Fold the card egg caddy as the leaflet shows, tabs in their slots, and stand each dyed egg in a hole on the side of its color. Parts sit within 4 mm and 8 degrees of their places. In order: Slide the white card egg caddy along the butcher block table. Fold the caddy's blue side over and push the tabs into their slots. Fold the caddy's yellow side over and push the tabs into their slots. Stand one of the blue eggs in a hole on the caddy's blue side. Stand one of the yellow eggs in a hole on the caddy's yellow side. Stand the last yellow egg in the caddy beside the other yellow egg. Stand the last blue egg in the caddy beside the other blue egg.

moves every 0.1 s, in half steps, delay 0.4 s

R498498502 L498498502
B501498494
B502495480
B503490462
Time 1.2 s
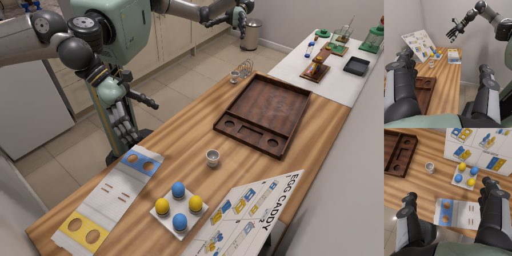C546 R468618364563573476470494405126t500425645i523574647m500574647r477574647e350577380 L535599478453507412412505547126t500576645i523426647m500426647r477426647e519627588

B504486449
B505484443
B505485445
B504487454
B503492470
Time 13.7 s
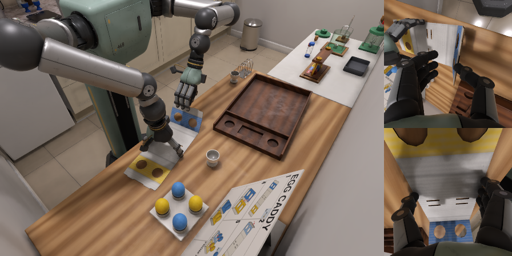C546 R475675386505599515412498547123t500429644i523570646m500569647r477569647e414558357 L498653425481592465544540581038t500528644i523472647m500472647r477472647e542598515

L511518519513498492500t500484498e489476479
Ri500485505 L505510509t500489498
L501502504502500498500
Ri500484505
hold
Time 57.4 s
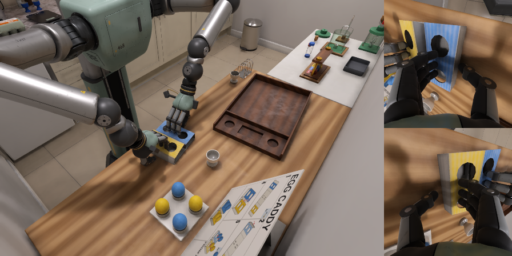C546 R469670376524588541544452576041t500471645i523529647m500529647r477528647e385568352 L490670408476588458544548576040t500530645i523472647m500472647r477472646e537581501

hold
R496500499
R496502497
hold
hold
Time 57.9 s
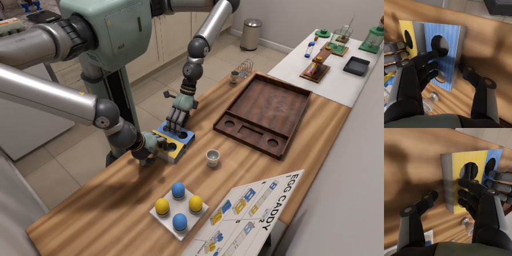C546 R469670375524588541544452576040t500471645i523528646m500528646r477528647e385568352 L490670408476588458544548576040t500530645i523472647m500472647r477472646e537581501

hold
hold
R496504499i500500501
R496504497r500498500
R496504497
R496504499r500499500
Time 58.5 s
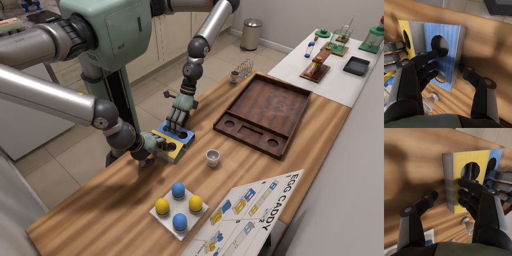C546 R468670375524588541544452576040t500471645i523528646m500529647r477529647e384568352 L490670408476588458544548576040t500530645i523472647m500472647r477472646e537581501

R498504498m500499500
R496504499i500496499
R496504499i500495499m500500501
R496504499m500502500
R496506499i500495499m500502500r500499500
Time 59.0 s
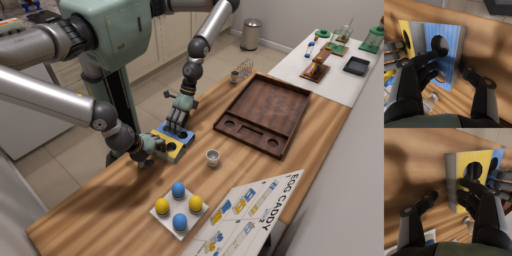C546 R468670373524588541544452576037t500471645i523531647m500525646r477528647e384568352 L490670408476588458544548576040t500530645i523472647m500472647r477472646e537581501

Rm500502500r500499500
Ri500499500r500499500
Ri500501500
Ri500502500
hold
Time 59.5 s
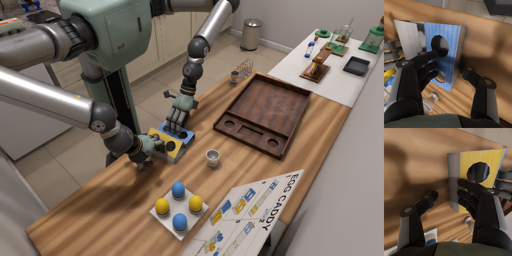C546 R467671372524588541544452576038t500471645i523527646m500527646r477529647e383568352 L490670408476588458544548576040t500530645i523472647m500472647r477472646e537581501

hold
R507490505504500499500
R515480508508500497500
R522480515511500492500
R525484521515500492500
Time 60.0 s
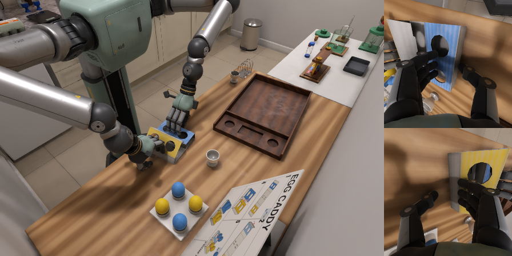C546 R467671372524588541544452576039t500471645i523528646m500527646r477528646e383568352 L490670408476588458544548576040t500530645i523472647m500472647r477472646e537581502

R521490519513500492500
R514494516509500493500m500502500r500501500
hold
hold
R500498502500500500500m500502501
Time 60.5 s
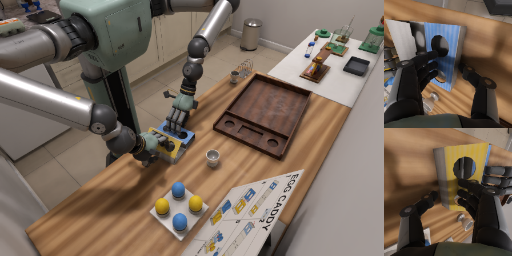C546 R472667375528582549542443571039t500471645i523528646m500527646r477527646e384569351 L490670408476588458544548576040t500530645i523472647m500472647r477472646e537581502

hold
hold
hold
Rr500496500 Li500502501
Rr500491501
hold
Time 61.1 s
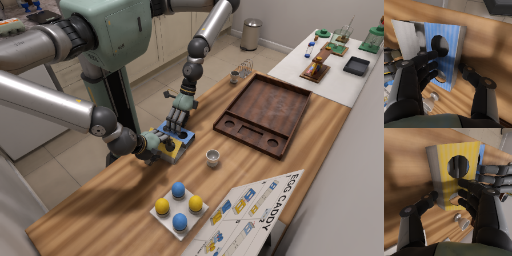C546 R473667377530580552540440569040t500471645i523528646m500528647r477528646e383571351 L490670408476588458544548576040t500530645i523472647m500472647r477472646e537581502

Rr500491501
Rr500489499
Rr500490499 Li500502500
hold
hold
hold
